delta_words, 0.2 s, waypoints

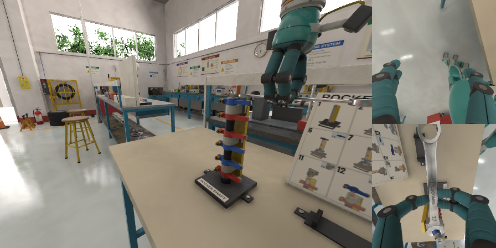R 190 30 273, -1 100 -1, -81 -2 -58, 12, tips 0 -16 129, 12 13 131, -12 12 131. L -366 -61 102, -1 100 0, 100 1 7, 126, tips 0 75 145, 12 -74 147, -12 -74 147. Base. Head 5 15. Camera 283, 0 26 97, 100 0 0

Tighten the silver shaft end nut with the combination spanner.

R left 8 away 6 cw 1 close 12t500509496i500494497m500492496 L up 1 near 1 B500500500
